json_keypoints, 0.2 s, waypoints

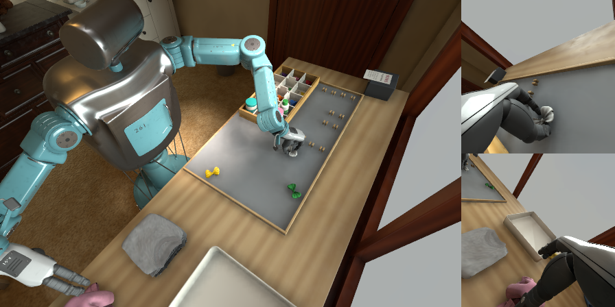R 417 -458 212, 0 0 -100, 99 17 0, 96, tips 15 -12 123, 21 106 124, 4 106 125. L 646 279 23, 0 0 -100, -62 -78 0, 13, tips 15 -27 125, 15 -67 125, 6 -43 74. Base. Camera 803 -276 763, -39 44 -81, 81 59 -7
{"right": {"points": [416.8, -458.1, 331.7, 360.2, -468.0, 211.5, 474.5, -448.1, 212.0], "thumb": [15.0, -12.0, 123.1], "index": [21.2, 105.6, 124.2], "middle": [4.1, 106.3, 125.3]}, "left": {"points": [646.5, 279.3, 143.2, 635.8, 266.3, 23.2, 656.6, 292.5, 23.2], "thumb": [14.9, -26.7, 124.6], "index": [15.3, -66.9, 125.4], "middle": [6.4, -43.4, 74.2]}, "base": [0.0, 0.0, 0.000]}

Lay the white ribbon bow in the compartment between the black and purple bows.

{"right": {"points": [416.8, -458.1, 331.8, 360.2, -468.0, 211.6, 474.5, -448.1, 212.1]}, "left": {"points": [646.4, 279.5, 143.5, 637.4, 268.6, 23.5, 654.8, 290.5, 23.5], "thumb": [14.9, -32.7, 124.6], "index": [15.3, -61.9, 125.4], "middle": [6.3, -43.5, 73.6]}, "base": [-0.1, 0.1, 0.000]}
